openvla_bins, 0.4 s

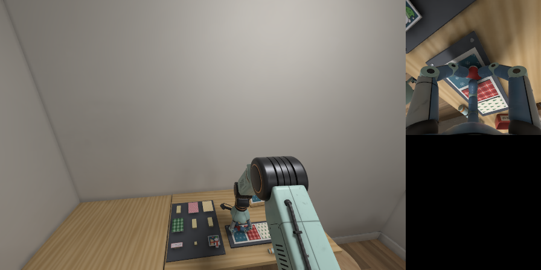R 185 493 748, 0 94 35, 80 -21 56, 20, tips 0 -18 132, 16 9 132, -15 8 132. Base. Camera 739, 0 -94 -34

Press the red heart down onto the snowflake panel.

128 137 131 128 134 129 8 128 128 128 128 128 128 128 128 128 128 128 128
